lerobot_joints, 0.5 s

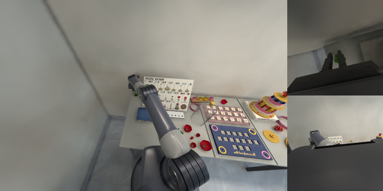R joints -28 89 20 -10 57 33, 720 318 46, 30 0 -96, -1 -100 0, 19. Torso joints 583. Base. Head 6 50. Camera 18 162 824, 63 6 -77, 10 -100 0
{"j1.pos": -28.2, "j2.pos": 88.7, "j3.pos": 19.9, "j4.pos": -9.8, "j5.pos": 56.5, "j6.pos": 32.8, "grip.pos": 17, "t1.pos": 582.9, "forward.pos": 0.0, "left.pos": 0.0, "turn_left.pos": 0.0, "pan.pos": 5.7, "tilt.pos": 50.3}

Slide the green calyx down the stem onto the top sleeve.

{"j1.pos": -28.5, "j2.pos": 86.4, "j3.pos": 30.0, "j4.pos": -10.5, "j5.pos": 48.6, "j6.pos": 34.7, "grip.pos": 17, "t1.pos": 583.0, "forward.pos": -0.1, "left.pos": -0.2, "turn_left.pos": 0.0, "pan.pos": 5.7, "tilt.pos": 50.3}
